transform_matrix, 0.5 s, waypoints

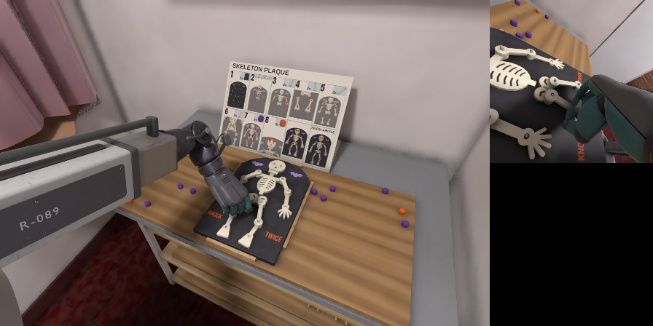R 584 55 802, 4 2 -100, 2 -100 -2, 0, tips 18 37 104, 19 59 104, 7 33 75, -8 29 67, -17 31 59. Base. Camera 297 -323 1382, 49 57 -66, 72 -69 -6
matrix: 0.999 0.016 0.040 0.584 0.015 -1.000 0.023 0.055 0.040 -0.022 -0.999 0.802; gripper: 0.000; thumb: 0.018 0.037 0.104; index: 0.019 0.059 0.104; middle: 0.007 0.033 0.075; ring: -0.008 0.029 0.067; little: -0.017 0.031 0.059
base: 0.000 0.000 0.000

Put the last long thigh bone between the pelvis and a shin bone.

matrix: 0.999 0.016 0.040 0.583 0.015 -1.000 0.023 0.055 0.040 -0.022 -0.999 0.794; thumb: 0.018 0.040 0.102; index: 0.020 0.057 0.102; ring: -0.008 0.029 0.066; little: -0.016 0.031 0.060
